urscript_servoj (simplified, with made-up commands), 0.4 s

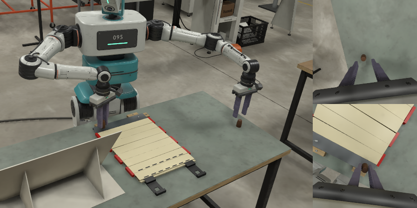R joints 85 40 -99 124 -100 82 -126, 346 -132 36, 0 0 -100, 52 -86 0, 25. L joints 79 62 -79 62 85 -89 9, 511 525 74, 0 -1 -100, 16 -99 1, 51. Torso joints 392. Base. Camera 1732 -557 1006, -77 39 -50, 41 91 8
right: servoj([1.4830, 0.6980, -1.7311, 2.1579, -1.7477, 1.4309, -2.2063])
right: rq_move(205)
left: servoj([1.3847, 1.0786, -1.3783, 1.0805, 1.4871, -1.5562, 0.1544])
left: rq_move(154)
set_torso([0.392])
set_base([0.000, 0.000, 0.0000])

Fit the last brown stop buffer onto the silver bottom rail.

right: servoj([1.4798, 0.6959, -1.7334, 2.1554, -1.7518, 1.4274, -2.2060])
right: rq_move(230)
left: servoj([1.3702, 1.0507, -1.3790, 1.0217, 1.4785, -1.5334, 0.1428])
set_base([0.000, 0.000, -0.0001])
